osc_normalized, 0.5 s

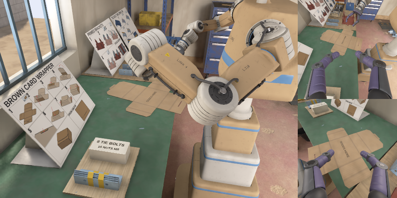R 386 -193 145, 52 62 -59, 76 -64 0, 69, tips 0 -43 146, 0 43 147. L 392 210 288, 3 -83 -56, -99 -9 9, 41, tips 0 29 146, 0 -29 147. Base. Camera 259 987 664, 15 -84 -52, -98 -19 2

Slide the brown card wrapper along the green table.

[0.076, 0.225, -0.325, 0.020, -0.015, -0.393, -0.11, 0.000, 0.000, 0.000, 0.000, 0.000, 0.000, 0.000, 0.002, -0.001, 0.000, 0.000, 0.000, 0.34, 0.000, 0.000, 0.000, 0.000, 0.000, 0.000, 0.000, 0.000, 0.000]
